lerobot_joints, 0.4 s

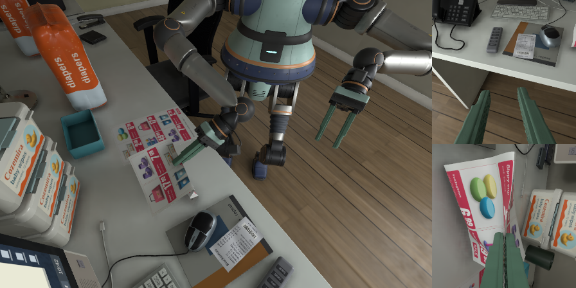R joints 86 17 -109 79 -139 99 32, 587 -220 101, 50 -66 -56, 33 -45 83, 2. L joints 65 62 -68 131 -138 61 52, 494 166 188, 73 -29 -62, -37 -93 -1, 35. Torso joints 278. Camera 944 -69 645, -63 -8 -77, -18 98 4
{"right_j1.pos": 86.2, "right_j2.pos": 16.6, "right_j3.pos": -109.2, "right_j4.pos": 79.5, "right_j5.pos": -138.5, "right_j6.pos": 98.8, "right_j7.pos": 32.3, "right_grip.pos": 2, "left_j1.pos": 65.4, "left_j2.pos": 61.8, "left_j3.pos": -68.3, "left_j4.pos": 130.8, "left_j5.pos": -138.2, "left_j6.pos": 61.5, "left_j7.pos": 52.0, "left_grip.pos": 44, "t1.pos": 278.1}

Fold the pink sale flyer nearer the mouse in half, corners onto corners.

{"right_j1.pos": 85.0, "right_j2.pos": 12.7, "right_j3.pos": -112.0, "right_j4.pos": 80.1, "right_j5.pos": -135.0, "right_j6.pos": 98.8, "right_j7.pos": 38.2, "right_grip.pos": 2, "left_j1.pos": 65.2, "left_j2.pos": 61.7, "left_j3.pos": -68.4, "left_j4.pos": 130.7, "left_j5.pos": -138.5, "left_j6.pos": 61.3, "left_j7.pos": 52.1, "left_grip.pos": 44, "t1.pos": 279.1}
